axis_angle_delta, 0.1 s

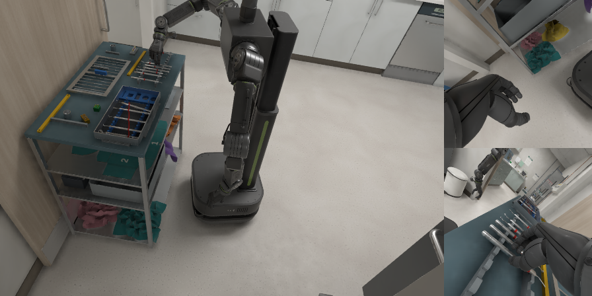R 420 -301 886, 5 18 -98, 25 95 19, 12, tips 12 27 105, 20 52 106, 6 52 105, -8 33 55, -17 32 50. L 141 380 535, -26 0 -97, -97 0 26, 30, tips 13 -18 105, 18 -61 105, 3 -60 105, -10 -61 102, -23 -62 92. Base. Camera 372 1216 1807, -17 -68 -72, -99 13 11

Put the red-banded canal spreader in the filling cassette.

right position: 0.0 0.0 -0.9; rotation: -0.73 -0.50 -0.47 0.1; gripper: 1.1; thumb: 0.0 0.2 0.0; index: 0.0 -0.2 0.0; middle: 0.0 -0.2 0.0; ring: 0.0 0.0 0.0; little: -0.1 0.0 -0.1
left position: 0.0 0.0 0.0; rotation: -0.82 0.57 -0.01 0.1; gripper: 3.0; thumb: 0.0 0.0 -0.1; index: 0.0 0.1 0.0; ring: 0.0 0.0 0.0; little: 0.0 0.0 0.0
base: 0.0 0.0 0.0
